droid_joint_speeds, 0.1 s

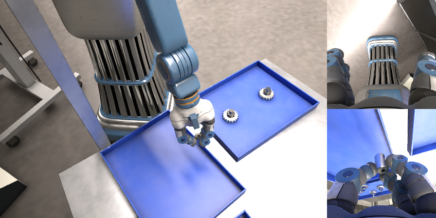R joints 44 60 -14 77 1 8 -69, 410 -618 108, 23 -25 -94, 93 34 14, 6, tips 0 -17 116, 17 16 119, -15 7 117. L joints -30 57 -14 96 -12 37 121, 478 -5 261, 0 0 -100, 0 -100 0, 115, tips 0 72 116, 15 -71 117, -15 -71 117. Torso joints 259. Camera 416 -946 648, -16 60 -78, 99 13 -10

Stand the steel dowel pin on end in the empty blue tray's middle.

[-0.15, 0.02, -0.06, 0.01, 0.02, 0.00, 0.04, 1.00, 0.000, 0.000, 0.000, 0.000, 0.000, 0.000, 0.000, 0.000, 0.000, -0.05, -0.04, -0.02, 0.07, -0.01, -0.03, 0.04, 0.00, 0.000, 0.000, 0.000, 0.000, 0.000, 0.000, 0.000, 0.000, 0.000, 0.000]
